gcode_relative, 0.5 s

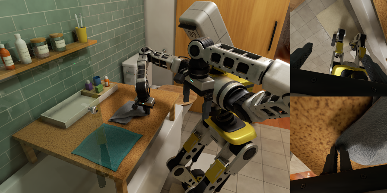R 277 -280 17, -22 -21 -95, 68 -73 0, 7. L 260 175 314, 0 0 -100, 0 -100 0, 110. Base. Camera 614 664 689, -29 -83 -49, -94 35 -4

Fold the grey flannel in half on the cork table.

T1 G91 G1 X1.1 Y-3.6 Z10.3 A0.1 B-0.1 C-0.2 S0.2
